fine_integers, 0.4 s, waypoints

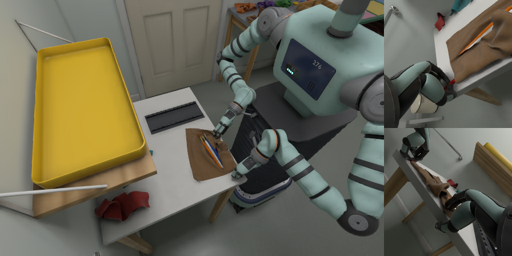R 346 -53 2, 39 15 -91, 85 32 42, 40, tips 13 13 104, 18 65 105, 3 66 105. L 367 142 -3, 0 0 -100, -98 -21 0, 0, tips 16 -31 90, 16 -45 91, 5 -38 53. Base. Camera 676 337 709, -26 -53 -80, -91 40 3
34564,-5298,241,16271,23392,5182,4016,1275,1284,10444,1806,6531,10534,298,6589,10483,36704,14249,-282,24448,-19690,13,0,1599,-3058,9012,1603,-4483,9105,541,-3770,5315,0,0,0

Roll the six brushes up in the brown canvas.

34597,-5273,213,16272,23395,5179,3465,1275,1784,10444,1806,6231,10534,265,6573,10577,36647,14169,-331,24400,-19741,56,0,1893,-3797,8748,1748,-3624,8479,539,-3726,5340,-14,1,0
